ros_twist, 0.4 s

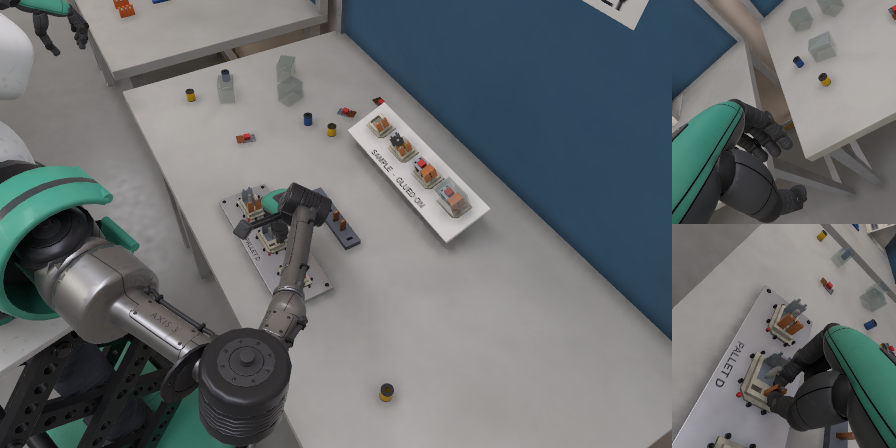R 379 -239 49, 3 2 -100, 37 93 3, 0, tips 16 38 124, 16 56 126, 6 45 63, -10 43 56, -22 42 51. L 377 412 185, 1 0 -100, -97 26 -1, 39, tips 15 -20 124, 21 -74 125, 4 -74 125, -12 -75 122, -28 -77 109. Base. Camera -35 -720 846, 49 40 -77, 65 -76 2

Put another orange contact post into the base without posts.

right_twist: {linear: {x: 0.000, y: 0.000, z: 0.000}, angular: {x: 0.00, y: 0.00, z: 0.00}}
right_gripper: {position: 0.003}
right_thumb: {thumb_x: 0.000, thumb_y: -0.006, thumb_z: -0.001}
right_index: {index_x: 0.000, index_y: 0.008, index_z: 0.000}
right_middle: {middle_x: 0.000, middle_y: 0.000, middle_z: 0.005}
right_ring: {ring_x: 0.000, ring_y: 0.000, ring_z: 0.000}
right_little: {little_x: 0.000, little_y: 0.000, little_z: 0.000}
left_twist: {linear: {x: 0.000, y: 0.000, z: 0.000}, angular: {x: 0.00, y: 0.00, z: 0.00}}
left_gripper: {position: 0.040}
left_thumb: {thumb_x: 0.000, thumb_y: 0.000, thumb_z: 0.000}
left_index: {index_x: 0.000, index_y: 0.000, index_z: 0.000}
left_middle: {middle_x: 0.000, middle_y: 0.000, middle_z: 0.000}
left_ring: {ring_x: 0.000, ring_y: 0.000, ring_z: 0.000}
left_little: {little_x: 0.000, little_y: 0.000, little_z: 0.000}
cmd_vel: {linear: {x: 0.000, y: 0.000}, angular: {z: 0.000}}
